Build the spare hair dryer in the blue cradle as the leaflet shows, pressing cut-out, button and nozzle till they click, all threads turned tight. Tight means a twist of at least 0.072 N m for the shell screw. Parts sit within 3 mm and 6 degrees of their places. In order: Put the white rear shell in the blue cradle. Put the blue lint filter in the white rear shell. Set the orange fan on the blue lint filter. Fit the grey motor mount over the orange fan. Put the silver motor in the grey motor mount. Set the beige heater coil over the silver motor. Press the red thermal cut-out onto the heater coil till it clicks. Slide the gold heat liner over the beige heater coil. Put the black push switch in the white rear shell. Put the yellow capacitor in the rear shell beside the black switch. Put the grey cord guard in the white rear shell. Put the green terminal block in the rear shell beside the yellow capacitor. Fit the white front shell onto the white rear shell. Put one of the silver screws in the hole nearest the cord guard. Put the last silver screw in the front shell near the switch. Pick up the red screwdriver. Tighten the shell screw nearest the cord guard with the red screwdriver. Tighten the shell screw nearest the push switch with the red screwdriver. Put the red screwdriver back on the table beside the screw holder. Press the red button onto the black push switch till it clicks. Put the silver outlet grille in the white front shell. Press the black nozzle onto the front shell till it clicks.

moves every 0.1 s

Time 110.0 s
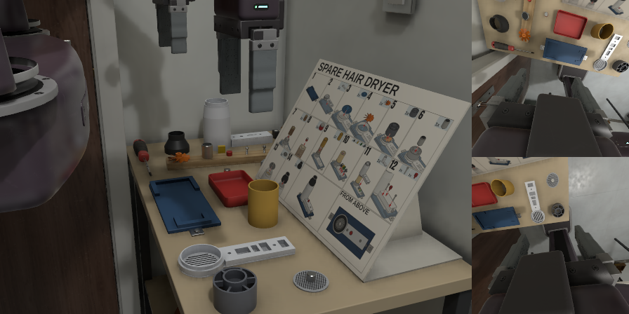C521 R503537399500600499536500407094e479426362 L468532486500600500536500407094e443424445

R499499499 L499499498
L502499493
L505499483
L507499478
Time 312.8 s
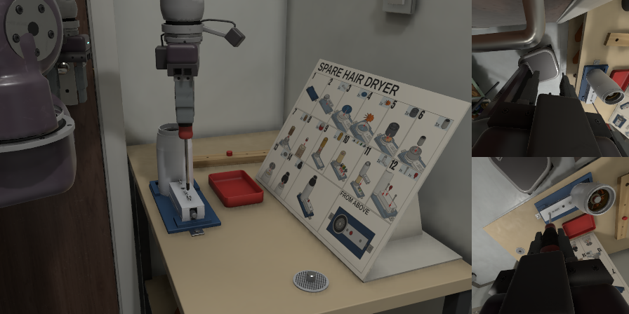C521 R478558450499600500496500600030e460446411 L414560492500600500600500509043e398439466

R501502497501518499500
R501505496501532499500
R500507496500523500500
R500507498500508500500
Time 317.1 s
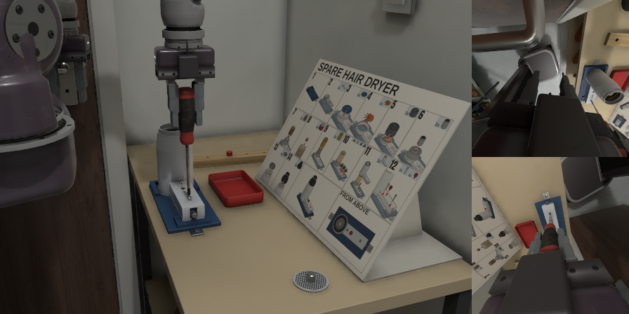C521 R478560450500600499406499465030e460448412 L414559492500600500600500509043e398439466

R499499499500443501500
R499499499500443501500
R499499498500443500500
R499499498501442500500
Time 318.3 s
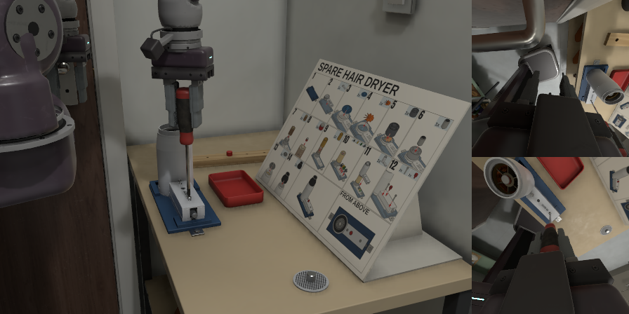C521 R478560449500600499599499486030e460448411 L414559492500600500600500509043e398439466

R501499499500443499500
R501499499500442499500
R500499499500442500500
R500499499500442500500
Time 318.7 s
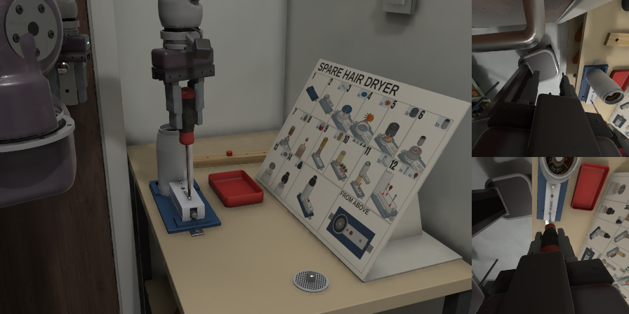C521 R478560449501600500574500568030e460448411 L414559492500600500600500509043e398439466

R501499499500442500500
R501499500500443500500
R500500500500447500500
R500502499500467500500
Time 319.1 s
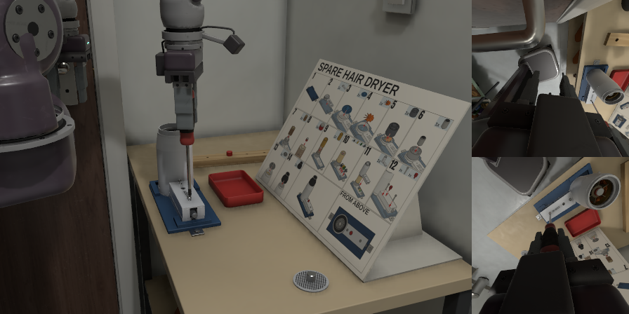C521 R479560449500600500508500600030e460448411 L414559492500600500600500509043e398439466

R500504499501492500500
R499503499501523500500
R500502499500547499500
R500501499500556500500
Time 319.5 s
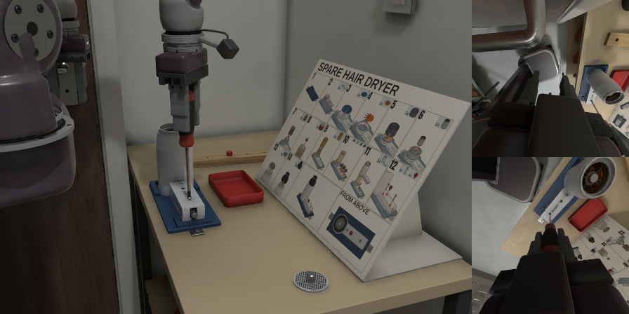C521 R478561449500600500543500590030e460448412 L413559491500600500600500509043e398439466

R500501498500558500500
R499501498500559499500
R499501498500559499500
R499501499500559500500
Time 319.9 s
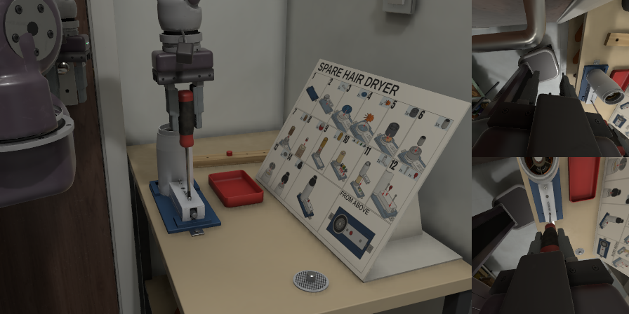C521 R478561449501600500594499534030e460448411 L413560492500600500600500509043e398439466

R500501499500559500500
R500501499500559500500
R499501499500559500500
R499501499500559500500
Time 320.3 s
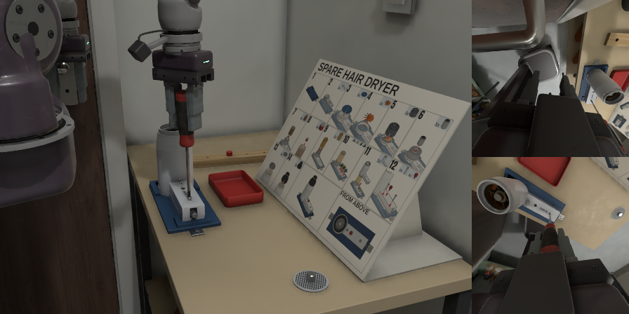C521 R478561449501600499579499439030e460449412 L413560492500600500600500509043e398439466

R499501499500559500500
R500501499500559500500
R500501499500559500500
R500501499500559500500
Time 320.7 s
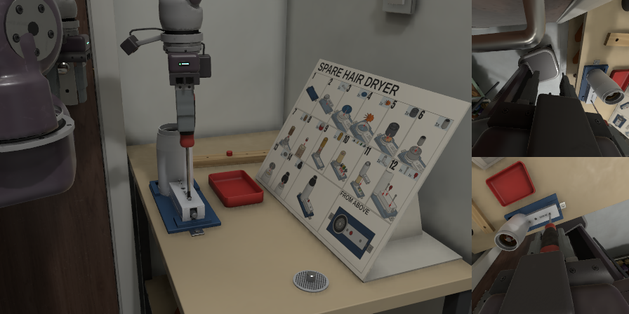C521 R478561450500600498503498400030e460449412 L413560492500600500600500509043e398439466

R500501499500559500500
R500501499500559500500
R500501499500559500500
R500501499500559500500
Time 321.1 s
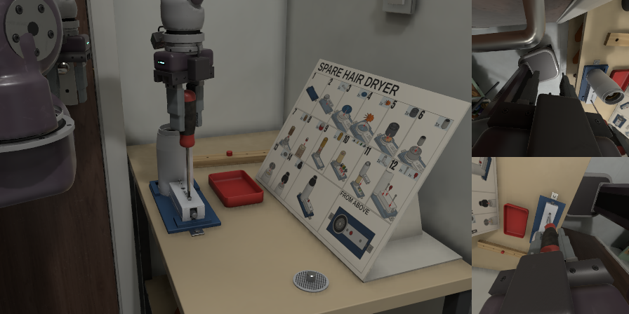C521 R478561450499600498424498435030e460449412 L414559492500600500600500509043e398439466

R500501499500559500500
R500501498501560500500
R500501498501555500500
R500501499500534500500
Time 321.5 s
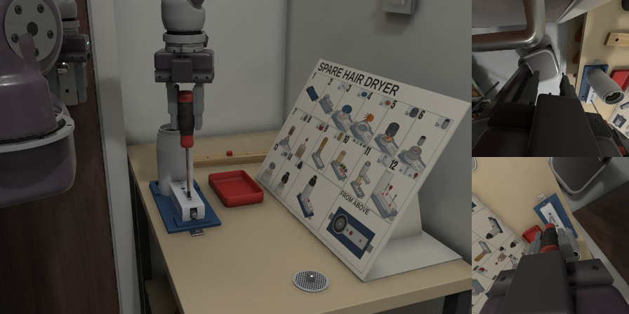C521 R478561450499600500400499510030e461449412 L414559491500600500600500509043e398439466

R500501499500513500500
hold
hold
R499497499500498500500
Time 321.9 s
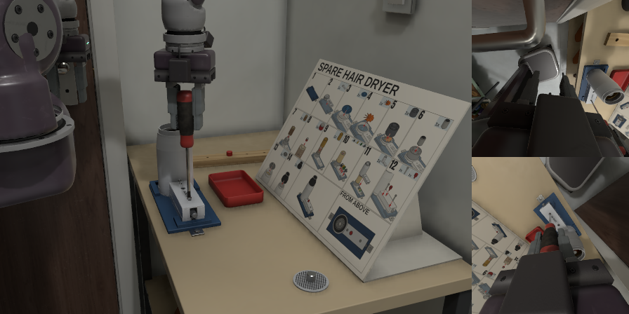C521 R478561450499600499401499515030e461449412 L413559492500600500600500509043e398439466

R499494499500492500500
R499495499501473500500
R499498499500453500500e501497502 Le500500499
R499499499500445500500
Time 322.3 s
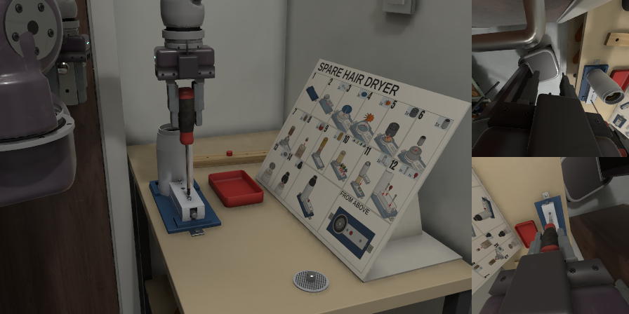C521 R478560450499600499406499465030e460448411 L414559492500600500600500509043e398439466

R499499499500443501500
R499500498500442500500
R499499498500442500500
R499499498500443500500
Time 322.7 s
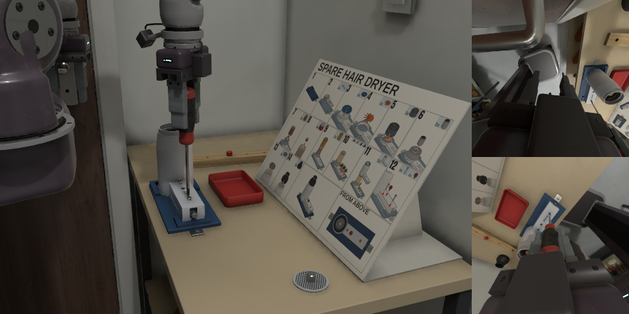C521 R478560450499600498468498405030e460448412 L414559492500600500600500509043e398439466

R499499499500443500500
R499499498500442500500
R500499498500442500500
R500499498500442500500
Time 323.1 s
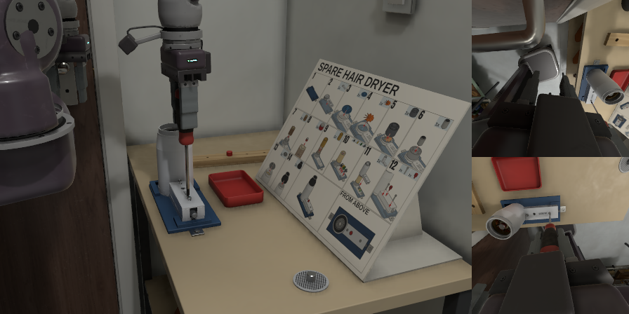C521 R478560449500600499552499415030e460448412 L414559492500600500600500509043e398439466

R500499498500442500500
R500499498500443500500
R501499499500443500500
R501499499500442500500
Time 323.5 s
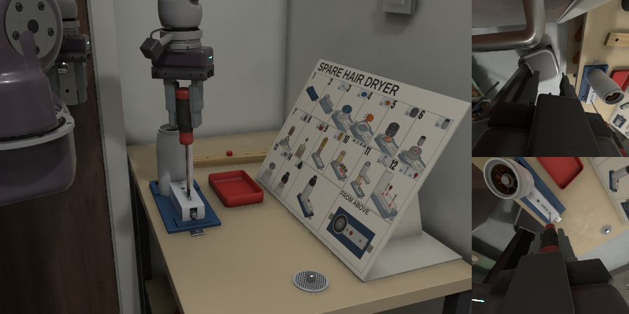C521 R478560449501600499599499486030e460448411 L414559492500600500600500509043e398439466

R500500499500442500500
R500500499500442499500
R501499499500442499500
R501499499500443500500
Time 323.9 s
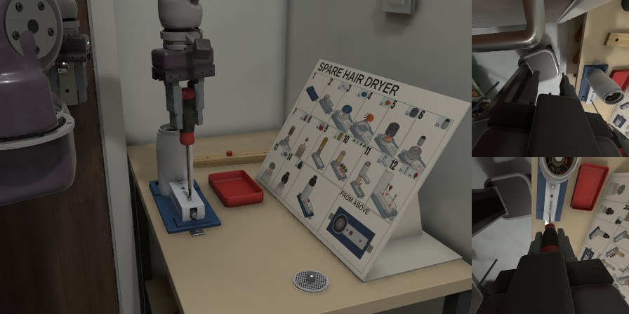C521 R478560449501600500574499568030e460448411 L414559492500600500600500509043e398439466

R500499499500443500500
R500499499500442500500
R500500499500446500500
R500503499500467500500
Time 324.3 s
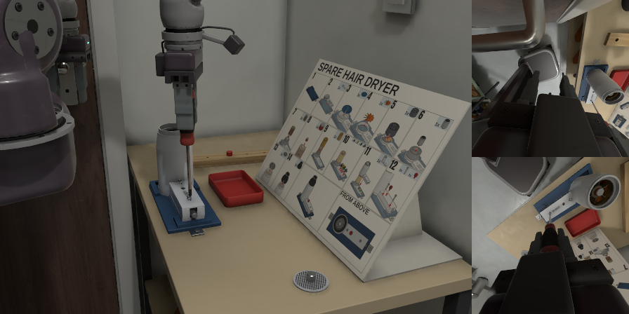C521 R479561449500600500502500600030e460448411 L414559492500600500600500509043e398439466

R500505499500493500500
R499504499501523500500
R499504498501547500500
R500504499500557500500
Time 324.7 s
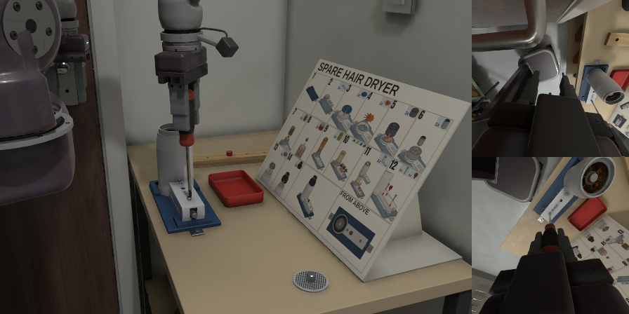C521 R478561449501600501543499590030e460448411 L413559491500600500600500509043e398439466

R500504499500559500500
R499504499501559500500
R499504499501559500500
R500504499501559500500
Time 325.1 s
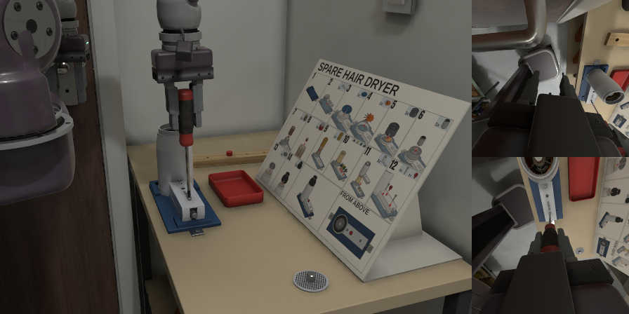C521 R478561449501600499597499524030e460448411 L413559491500600500600500509043e398439466

R500504499500559500500
R500504500500560500500
R500504500500560500500
R499504500501559500500
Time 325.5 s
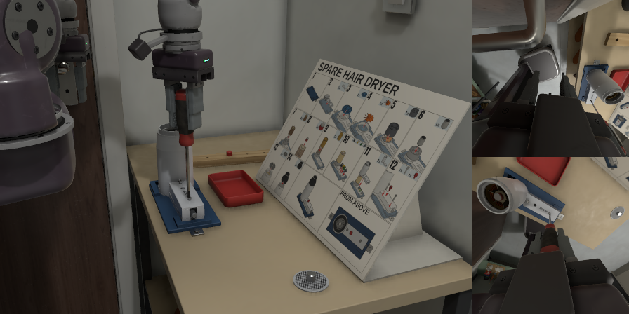C521 R478561449501600498579498439030e460449412 L413559491500600500600500509043e398439466

R499504499501559500500
R499503499500559500500
R500502499500559500500
R500502499500559500500
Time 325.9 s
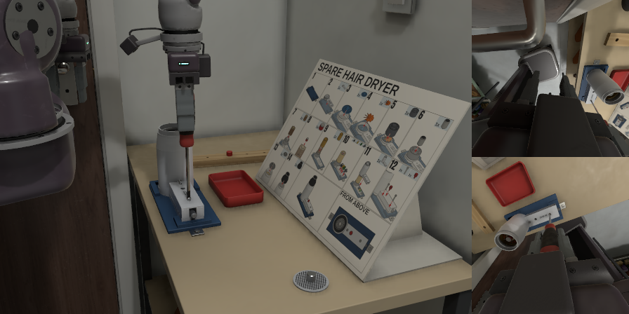C521 R478561450500600498503498400030e460449412 L413559492500600500600500509043e398439466

R500502499500560501500
R500502499501559500500
R500502500501559500500
R500502500501559500500
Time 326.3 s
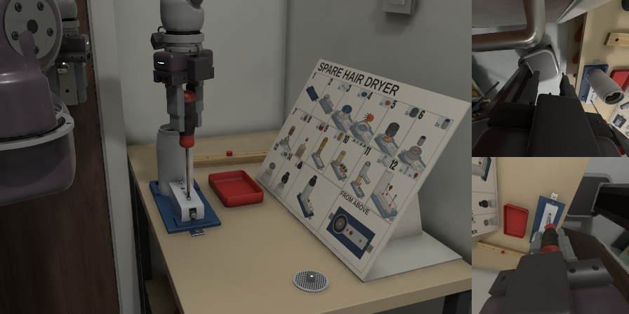C521 R478561450499600498432498427030e460449412 L413559491500600500600500509043e398439466

R500501500501559500500
R500501500501559500500
R501501500501555500500
R501501500501535500500
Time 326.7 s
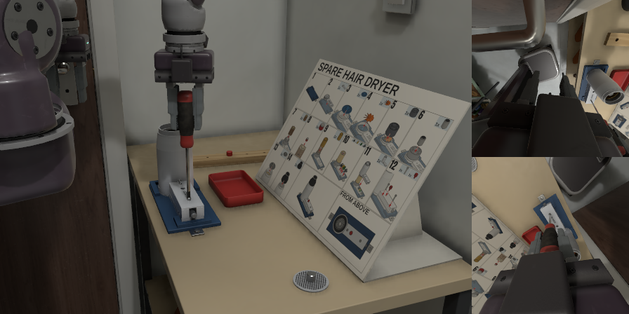C521 R478561450498600499401499510030e461449412 L413559491500600500600500509043e398439466

hold
hold
hold
R500498500501499500500
R500494500501493500500
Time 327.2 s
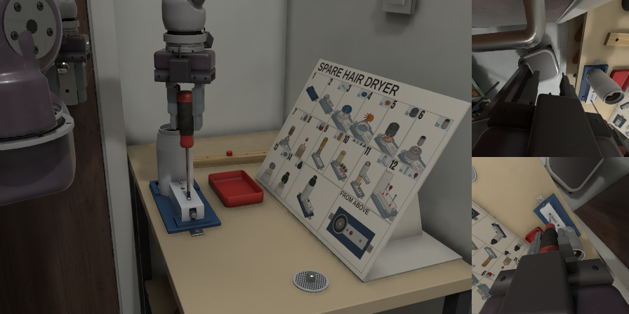C521 R478561450498600499401499514030e461449412 L413559491500600500600500509043e398439466

R499494499500473500500 L500499499
R498497499500453500500
R499499499500444500500
R499500499500443500500
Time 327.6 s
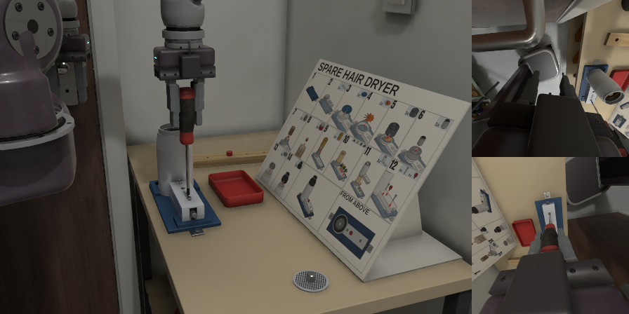C521 R478560450499600498411498455030e460449411 L414559492500600500600500509043e398439465

R499500498500443500500
R499499498500442500500
R499499498500442500500
R500499499500443500500
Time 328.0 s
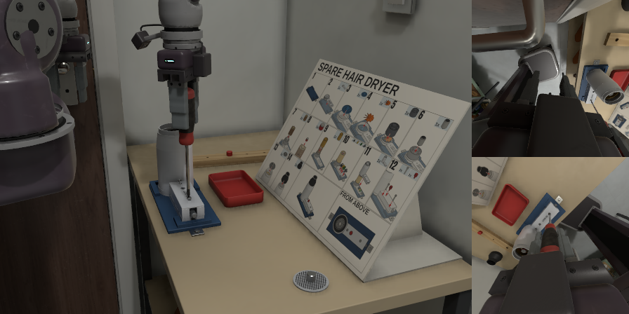C521 R478560449500600498478498402030e459449411 L414559492500600500600500509043e398439465

R500499499500443500500
R500499499500442500500
R500499498500442500500
R500499498500442500500
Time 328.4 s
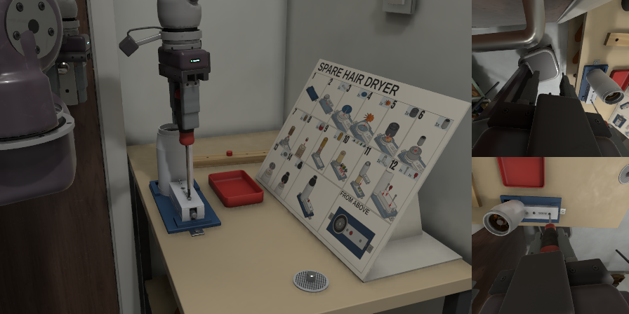C521 R478560449501600499561498421030e459448411 L414559492500600500600500509043e398439465

R500499498500442500500
R500499499499443500500
R500499499499443500500
R501499499500442500500
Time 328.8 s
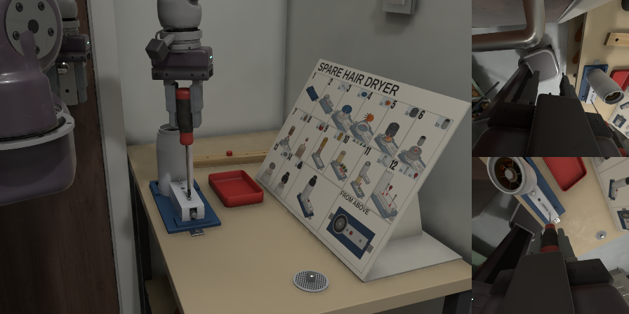C521 R478560449501600499600499497030e459448411 L414559492500600500600500509043e398439465

R501499499501442500500
R500500499500443500500
R500500499500443500500
R500499499500442500500
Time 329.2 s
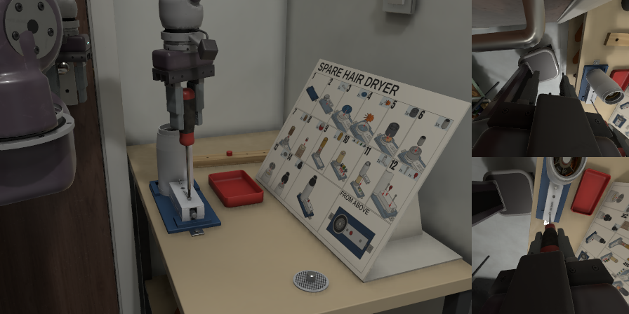C521 R478560449500600500566499575030e460448411 L414559491500600500600500509043e398439465

R500499499500442500500
R500500500500446500500
R500502500501467500500
R500504499501493500500
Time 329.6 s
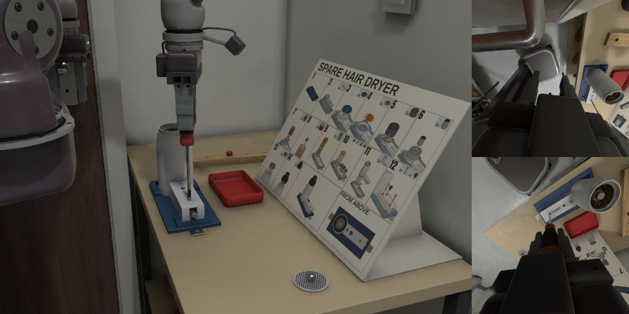C521 R478561450499600501500499600030e460449411 L414559492500600500600500509043e398439465

R500503498500523500500
R500502499500546499500
R500501499500556499500
R500501498500559499500
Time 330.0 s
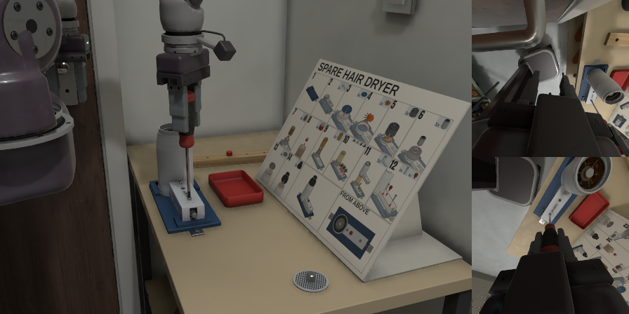C521 R478561449500600501553499585030e460449411 L413559491500600500600500509043e398439466

R500501498500559500500
R500501498500559500500
R500501498500559500500
R499501499500559500500
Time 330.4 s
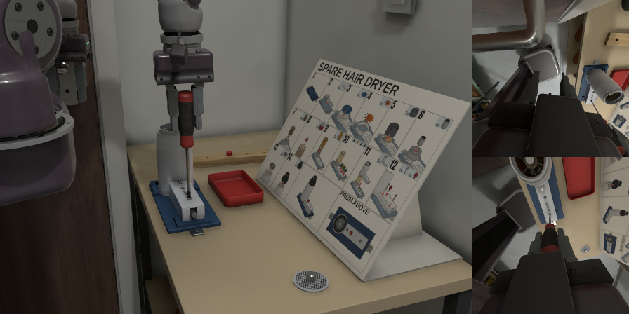C521 R478561449501600501597499523030e460449411 L413559491500600500600500509043e398439465

R499501499499559500500
R499501499500559500500
R500501498500559500500
R500501499500559500500
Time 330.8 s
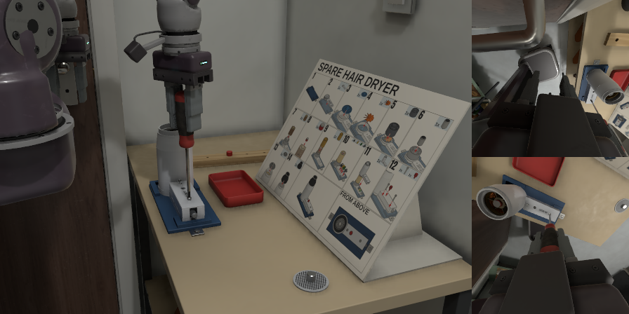C521 R478562449501600499572499431030e460449411 L413559492500600500600500509043e398439465

R500501499500559500500
R499501499500559500500
R499501499500559500500
R500501499500559500500
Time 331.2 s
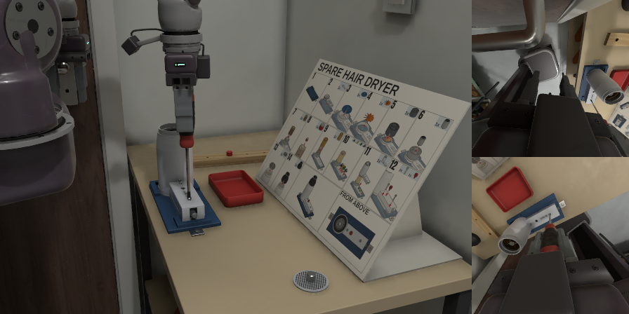C521 R478562450501600499491499400030e460450412 L414559491500600500600500509043e398439465

R500501499500559500500
R500501499500559500500
R500501499500559500500
R500501499500559500500
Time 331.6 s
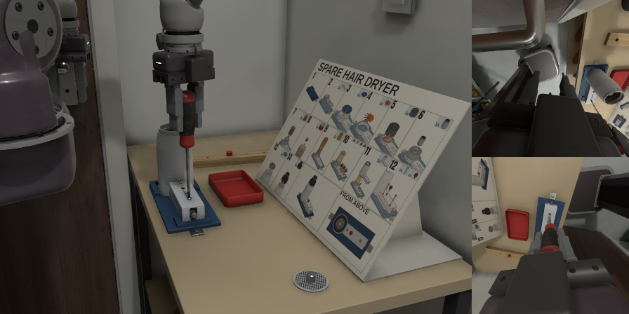C521 R478562450500600498417499444030e460450412 L414559491500600500600500509043e398439465

R500501499500559500500
R500501499501555500500
R500501499501534500500
R500501499500512500500
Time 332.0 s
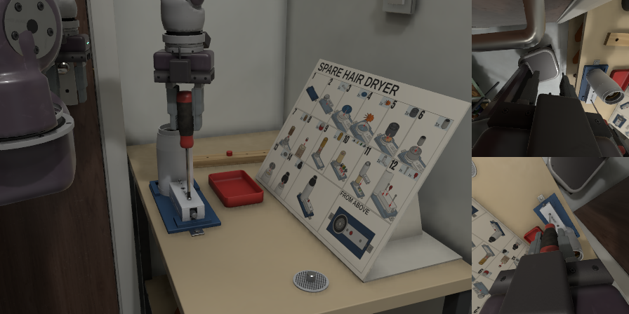C521 R478562450499600499401499513030e460450412 L414559491500600500600500509043e398439465

hold
hold
R500498499501499500500
R500494499501493500500
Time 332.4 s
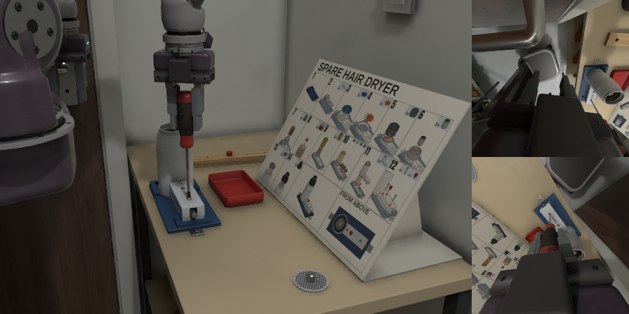C521 R478562450499600499401499515030e460450412 L414559492500600500600500509043e398439465

R500494499500473500500
R499497499500453500500
R499499499500444500500
R499499499500442500500
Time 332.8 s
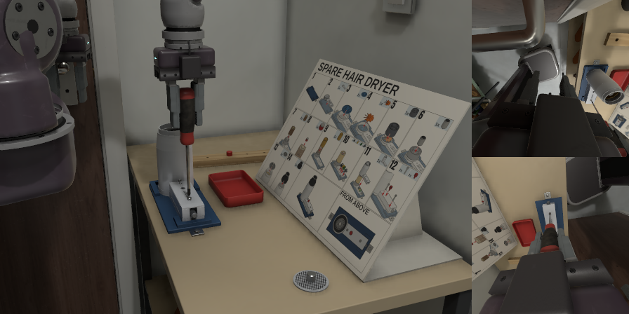C521 R478560450499600499406499465030e460449411 L414559492500600500600500509043e398439465

R499499499500443501500
R499499499500443501500
R499500498500442500500
R499500498500442500500
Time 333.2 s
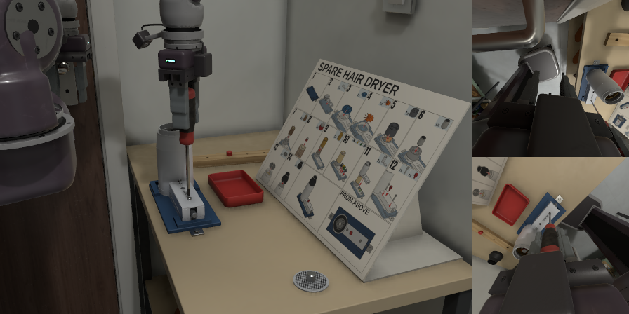C521 R478560450500600498478498402030e460449411 L414559492500600500600500509043e398439465

R499499498500443500500
R500499498500443500500
R500499498500442500500
R500499499500442500500
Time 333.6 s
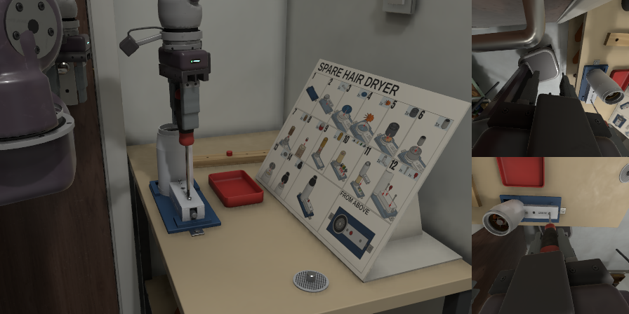C521 R478560449501600499552498415030e459449411 L414559492500600500600500509043e398439465

R500499499500442500500
R500499498500442500500
R501499498500443500500
R501499499500443500500
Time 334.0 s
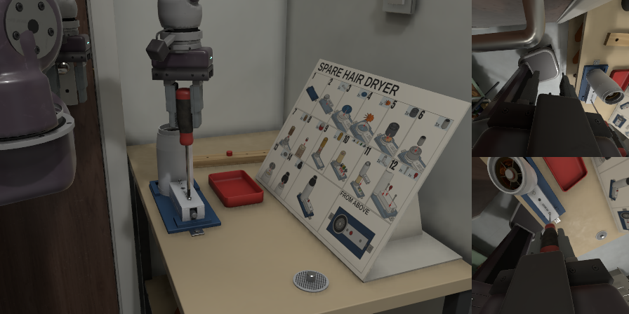C521 R478560449501600500600499497030e459449410 L414559492500600500600500509043e398439465

R500500499500442500500
R500500499500442500500
R500499499501442500500
R501499499501442500500
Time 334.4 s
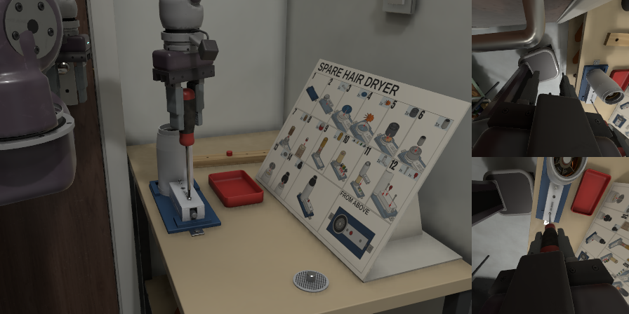C521 R478560449500600501566500575030e460449410 L414559492500600500600500509043e398439465

R500499499500443499500
R500500500500447499500
R500502500500467500500
R500504499500492500500
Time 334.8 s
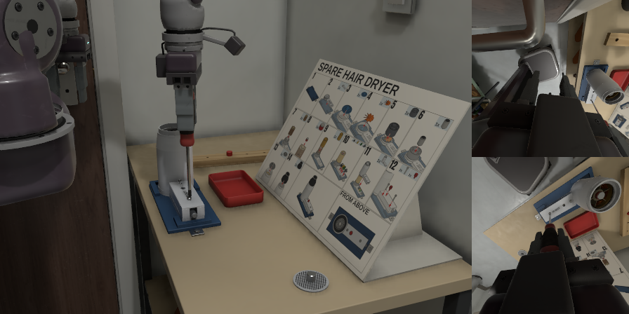C521 R478561450500600501502499600030e460449411 L414559491500600500600500509043e398439465

R500503499501522500500
R500502498500547499500
R500501499500557499500
R500501499500558500500
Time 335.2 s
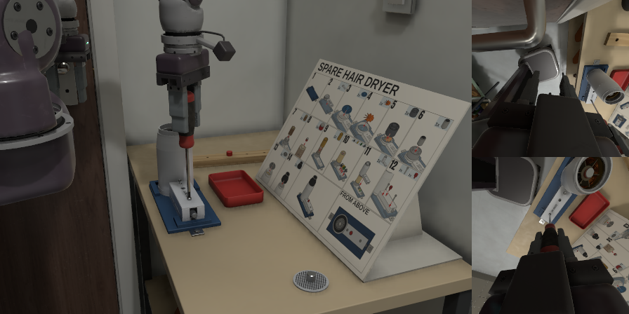C521 R478562449500600501553499585030e460449411 L413559491500600500600500509043e398439466

R500501498500559500500
R500501498500560500500
R499501499500559499500
R499501499500559499500
